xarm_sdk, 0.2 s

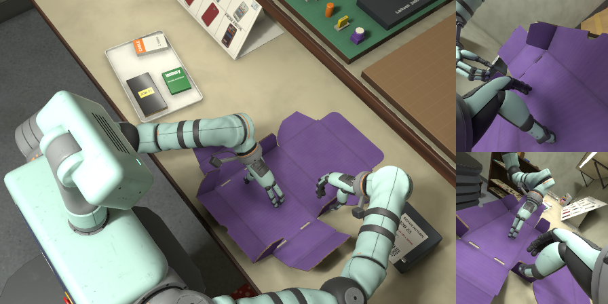R 518 -114 94, -27 3 -96, 0 100 3, 27, tips 13 20 104, 17 59 105, 4 60 105. L 435 25 13, 1 -3 -100, -21 98 -4, 81, tips 13 11 102, 17 -89 104, 3 -90 105. Base. Camera -35 -471 1312, 31 42 -85, 81 -59 0
right.set_servo_cartesian([517.6, -114.2, 93.9, 178.1, -15.7, -179.3])
right.set_gripper_position(288)
right.move_thumb(12.8, 19.6, 104.0)
right.move_index(17.4, 59.3, 105.0)
right.move_middle(3.6, 59.8, 105.0)
left.set_servo_cartesian([435.1, 25.1, 12.6, -177.9, 0.4, -167.6])
left.set_gripper_position(850)
left.move_thumb(12.7, 11.2, 102.1)
left.move_index(17.5, -89.0, 104.3)
left.move_middle(3.4, -90.0, 105.2)
base.move(0.0, 0.0, 0.0)

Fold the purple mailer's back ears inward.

right.set_servo_cartesian([518.2, -113.6, 92.8, 178.1, -15.8, -179.3])
right.set_gripper_position(214)
right.move_thumb(12.8, 23.6, 104.0)
right.move_index(17.4, 55.3, 105.0)
right.move_middle(3.6, 55.8, 105.0)
left.set_servo_cartesian([435.5, 26.9, 2.7, -177.8, 0.1, -167.5])
left.set_gripper_position(770)
left.move_thumb(11.8, 4.4, 103.2)
left.move_index(17.3, -89.4, 104.4)
left.move_middle(3.2, -80.5, 107.0)
